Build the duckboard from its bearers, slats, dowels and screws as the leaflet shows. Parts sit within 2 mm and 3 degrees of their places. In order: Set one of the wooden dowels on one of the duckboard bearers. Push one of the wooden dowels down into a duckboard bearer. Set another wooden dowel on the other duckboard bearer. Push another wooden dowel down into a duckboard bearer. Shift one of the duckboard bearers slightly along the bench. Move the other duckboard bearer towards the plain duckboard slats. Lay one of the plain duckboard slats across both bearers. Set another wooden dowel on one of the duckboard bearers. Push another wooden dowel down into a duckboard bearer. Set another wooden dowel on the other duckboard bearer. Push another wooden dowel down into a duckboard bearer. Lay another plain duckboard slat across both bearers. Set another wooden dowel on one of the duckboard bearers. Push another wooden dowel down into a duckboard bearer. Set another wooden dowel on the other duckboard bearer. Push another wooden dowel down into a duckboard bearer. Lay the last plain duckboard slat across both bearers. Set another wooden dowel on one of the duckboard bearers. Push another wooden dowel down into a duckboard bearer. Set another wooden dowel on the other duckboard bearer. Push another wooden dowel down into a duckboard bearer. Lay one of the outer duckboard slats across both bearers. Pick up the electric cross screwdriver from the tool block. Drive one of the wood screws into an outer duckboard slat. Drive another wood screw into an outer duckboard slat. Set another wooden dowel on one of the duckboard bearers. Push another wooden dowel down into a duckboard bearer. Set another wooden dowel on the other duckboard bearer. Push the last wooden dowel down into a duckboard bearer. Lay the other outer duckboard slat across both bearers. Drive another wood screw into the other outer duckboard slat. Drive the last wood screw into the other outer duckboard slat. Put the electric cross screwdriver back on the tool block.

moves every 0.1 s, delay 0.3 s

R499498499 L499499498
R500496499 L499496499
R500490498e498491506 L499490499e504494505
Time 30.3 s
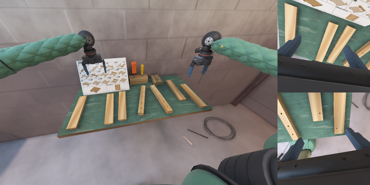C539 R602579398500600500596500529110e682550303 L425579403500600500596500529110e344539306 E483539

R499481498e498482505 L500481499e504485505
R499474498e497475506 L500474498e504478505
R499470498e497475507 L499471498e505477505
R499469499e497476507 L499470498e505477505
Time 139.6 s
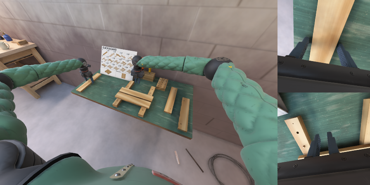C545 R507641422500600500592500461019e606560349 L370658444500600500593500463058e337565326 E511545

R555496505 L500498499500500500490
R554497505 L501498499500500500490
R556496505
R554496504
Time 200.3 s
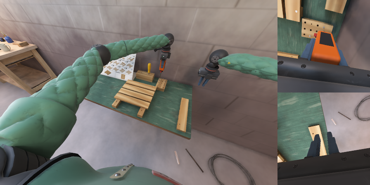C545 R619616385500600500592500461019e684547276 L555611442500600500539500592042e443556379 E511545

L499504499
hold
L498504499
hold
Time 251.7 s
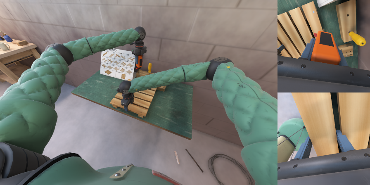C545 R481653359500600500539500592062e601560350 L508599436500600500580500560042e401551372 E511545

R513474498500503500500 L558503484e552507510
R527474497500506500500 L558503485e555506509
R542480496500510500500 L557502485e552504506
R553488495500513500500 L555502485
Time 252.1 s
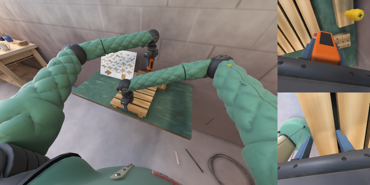C545 R483646359500600500540500592061e603556350 L534603429500600500580500560042e420554376 E511545

R558490495500514500500 L552503486501500500500
R557494494500513500500 L542508488
R558493495500514500500 L526510492
R558493495500514500500 L511511496
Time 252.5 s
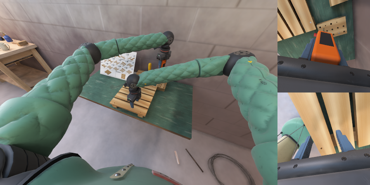C545 R499640358499600500553500585061e622551342 L554604424500600500580500560042e438554378 E511545

R555493494500513499500e549494465 L500506499
R554493494499513499500
R555492495499514499500
R556492495500514499500
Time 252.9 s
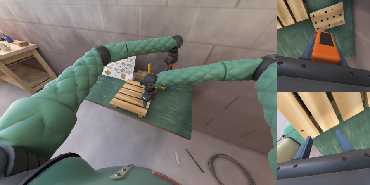C545 R526637355499600500570501571061e644549327 L564609422500600500580500560042e444557378 E511545

R556492495500513500500e540498456
R557492495500513500500e540497453 Le507502500
R556492495500514499500e535497454
R555492495500514499500
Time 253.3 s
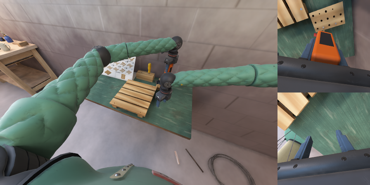C545 R547635354499600500582500557061e664546309 L563609422500600501580500560042e444557378 E511545

R555493495500513499500 L498498499
R554493495500513500500
R553493496500513500500e522501455
R545494496500511499500e516500465
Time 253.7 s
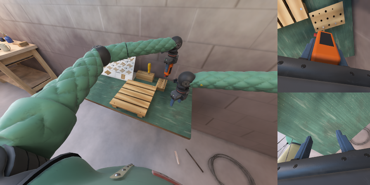C545 R574632352499600500593500538061e678546288 L563609423500600501580500560042e443557379 E511545

R530499497500507499500e508501480
R515504498500504499500e503502493
R505506499e500505501
Re499505503
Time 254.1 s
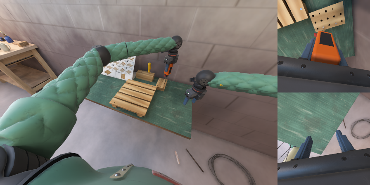C545 R593630351499600501597501523061e686545271 L563609423500600501580500560042e443557379 E511545

hold
hold
R499497499500500500500 L500495499500500500500
hold
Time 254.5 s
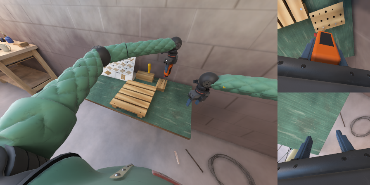C545 R595632351500600501598500522061e687546270 L563610423500600500580500560042e443557379 E511545

L498500498
L497504498
L497507498
L498507498
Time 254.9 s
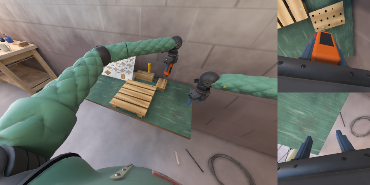C545 R595631351500600500598500522061e687546270 L563609423500600500580500560042e443557379 E511545

L498506498
L499505499
L499503499
L499502499
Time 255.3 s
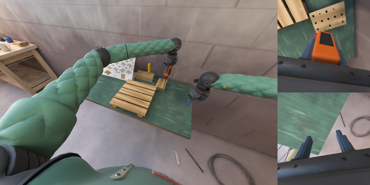C545 R595631351500600500598500522061e687546269 L563613422500600500580500560042e443559379 E511545

hold
hold
L498498499
L498491499e507497500
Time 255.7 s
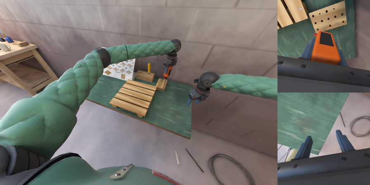C545 R595631351500600500598500522061e687546270 L563613423500600501580500560042e443559379 E511545

L499482499e508494500
L499472499e508490500
L499470498e509490500
L498469499e508487500
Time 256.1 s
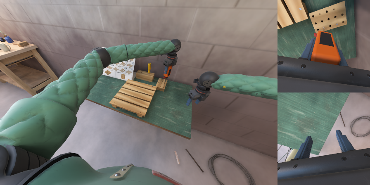C545 R595632351500600500598500522061e687546270 L562612422500600500580500560042e443557379 E511545

L496470495e505489500
L490473488e496493500
L481479476e484496500
L471489464499500500500e472501500
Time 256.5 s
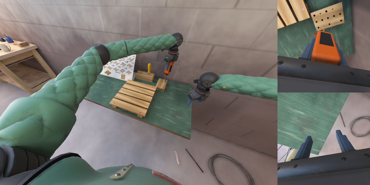C545 R595632351500600500598500522061e687546270 L562601422500600500580500560042e442552379 E511545

L466496456e466505499
L465499455e466506497
L465499455e466505496
L465498454
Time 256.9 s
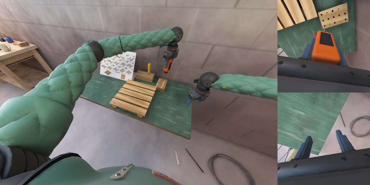C545 R595632351500600500598500522061e686546270 L554595411500600500580500560042e429550378 E511545

L466499455
L465499454
L464499454
L465499455e471502492
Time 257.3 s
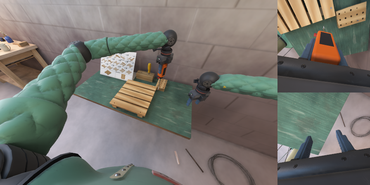C545 R595632351500600500598500522061e687546270 L538595390500600500580500560042e413551376 E511545

L465499455
L465499454
L466498455
L466499455
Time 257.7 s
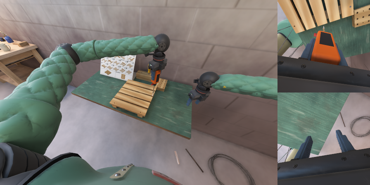C545 R595631351500600500598500522061e687546270 L524595372500600500580500560042e398551372 E511545

L467500457
L469502460e475504489
L477505470e482503491
Re497499506 L487509483
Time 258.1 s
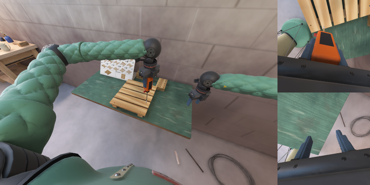C545 R595631351500600500598500522061e687546270 L512595356500600500580500560042e386552367 E511545

L495509494500500500500e497507498
Re498506504
Le500499500
hold
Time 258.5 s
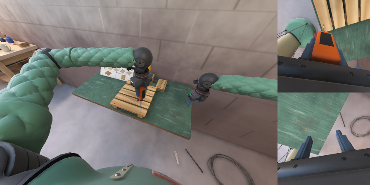C545 R596632352500600500598500522061e688546271 L504600346500600500580500560042e381556365 E511545

hold
L499503498
L500507499
L500509500500500499500
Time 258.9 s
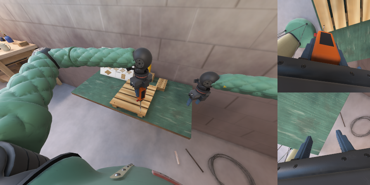C545 R595632352500600500598500522061e687546270 L504600345500600500580500560042e380555365 E511545

L499510500
L499510499
L499510499
L499509499
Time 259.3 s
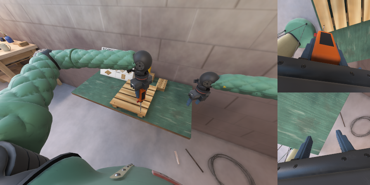C545 R595632352500600500598500522061e687546270 L504604346501600500580500560042e380558365 E511545

L499507499
L499503499
L499501499
hold
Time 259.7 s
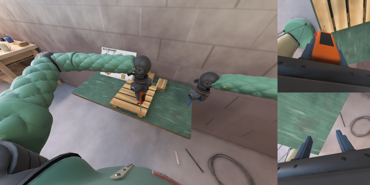C545 R595632352500600500598500522061e687546270 L504608346501600500580500560042e380560364 E511545

hold
L499503499
L499505499
L499508499
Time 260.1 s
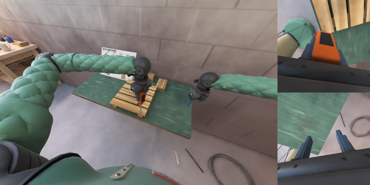C545 R595632352500600500598500522061e687546270 L504608346500600500580500560042e380560365 E511545

L499510499
hold
L499511499
hold
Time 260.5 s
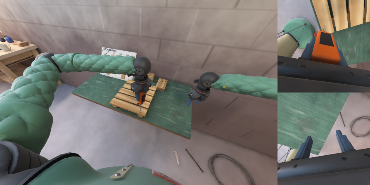C545 R595632352500600500598500522061e687546271 L504609346500600500580499560042e380561365 E511545

L499511499
hold
hold
L499511499
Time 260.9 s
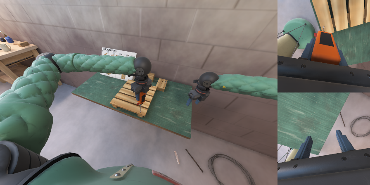C545 R596632352500600500598500522061e687546271 L505609347500600500580500560042e381561365 E511545

hold
hold
hold
L499511499
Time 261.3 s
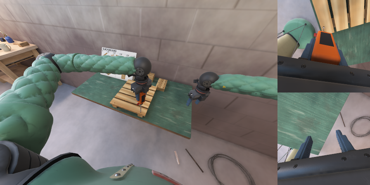C545 R596632352500600500598500522061e687546271 L505609347500600500580500561042e381561365 E511545

hold
hold
hold
L499511499
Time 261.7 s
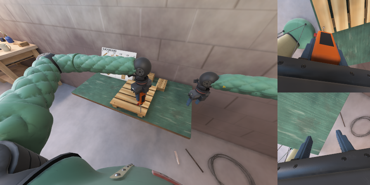C545 R596632352500600500598500522061e687546271 L505610347500600500580500561042e381561365 E511545

hold
hold
hold
L499511499
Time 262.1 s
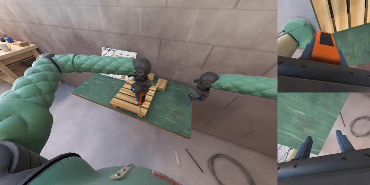C545 R596632352500600500598500522061e687546271 L505610347500600500579500561042e381562365 E511545

hold
hold
hold
L499511499
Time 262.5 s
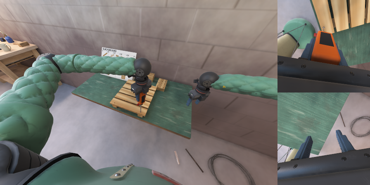C545 R596632352500600500598500522061e687546271 L505610347500600500579500561042e380562365 E511545

hold
hold
L499511499
hold
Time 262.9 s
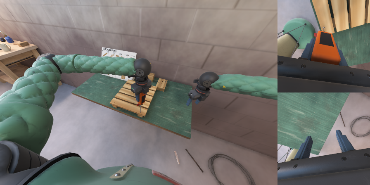C545 R596632352500600500598500522061e687546271 L505611347500600500579500561042e380562365 E511545

hold
L499511499
hold
L499511498
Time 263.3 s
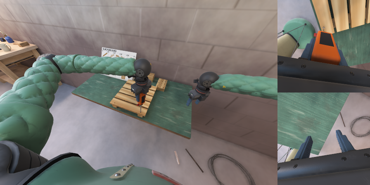C545 R596632352500600500598500522061e687546271 L505611347500600500579500561042e380562365 E511545

hold
L499511499
hold
L499511499
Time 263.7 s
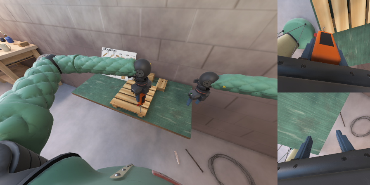C545 R596632352500600500598500522061e687546271 L505611346500600500579500561042e380563365 E511545

hold
hold
L499511499
hold
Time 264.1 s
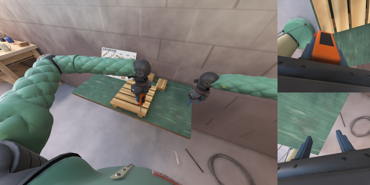C545 R596632352500600500598500522061e687546271 L504612347500600500579500561042e380563365 E511545

L499511499
hold
L499511499
hold
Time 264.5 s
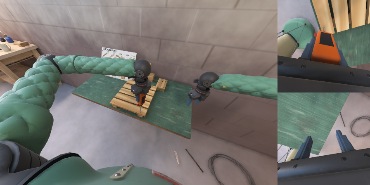C545 R596632352500600500598500522061e687546271 L504612347500600500579500561042e380563365 E511545

L499511499
hold
hold
hold
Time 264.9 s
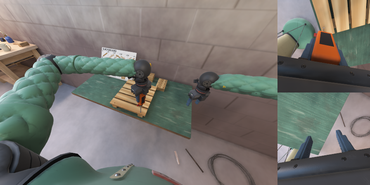C545 R596632352500600500598500522061e687546271 L504612347500600500579500561042e380563365 E511545

hold
L499510498
hold
L499510499
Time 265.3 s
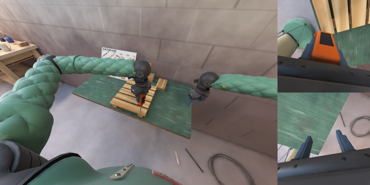C545 R596632352500600500598500522061e687546271 L504613347500600500579500561042e380563365 E511545

L499511499
hold
L499511499
L499511499
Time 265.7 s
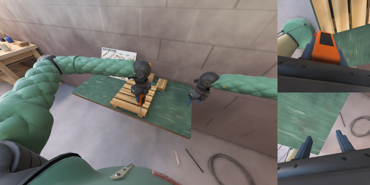C545 R596632352500600500598500522061e687546271 L504613347500600500579500561042e380563365 E511545

L499511499
L499512499
hold
hold
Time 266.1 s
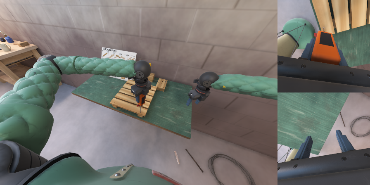C545 R596632352500600500598500522061e687546271 L505613347500600500579500561042e380564365 E511545

hold
hold
hold
L499511498
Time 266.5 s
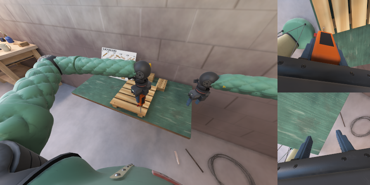C545 R596632352500600500598500522061e687546271 L505614347500600500579500561042e380564365 E511545

L499511498
L499511499
L499511499
L499512499
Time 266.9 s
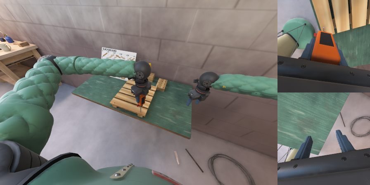C545 R596632352500600500598500522061e687546271 L505614347500600500579500562042e380564365 E511545

hold
hold
hold
hold
L499508499
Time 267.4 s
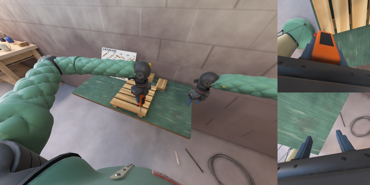C545 R596632352500600500598500522061e687546271 L505614347500600500578500562042e380564365 E511545

L499503499
L499494498
L500484500
L506474508
L514473519
R499499499 L523482532
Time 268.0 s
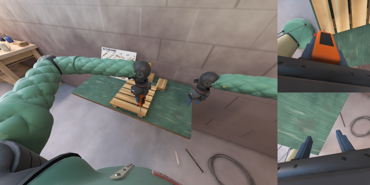C545 R595632352500600500598500522061e687546270 L505611346500600500580500560042e380563364 E511545

L529493541e528497512
Re499503505 L531498545e532497513
L532498545501501500500
L532498545
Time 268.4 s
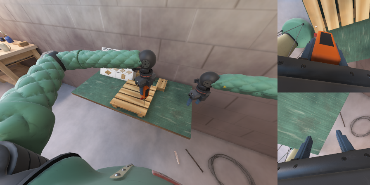C545 R596632352500600500598500522061e687546271 L514605359500600499580500560042e388560369 E511545

L532495546
L531497544
L531497545e538499510
L531497545e538498509
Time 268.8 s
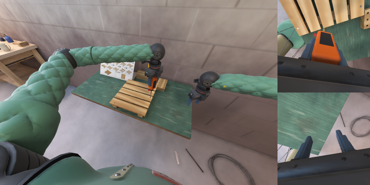C545 R595631352500600500598500522061e687546270 L527604378500600500581500559042e401558373 E511545

L532497546e540500508
L532498545e542501507
L532497545e544500506
L532497546e546499505
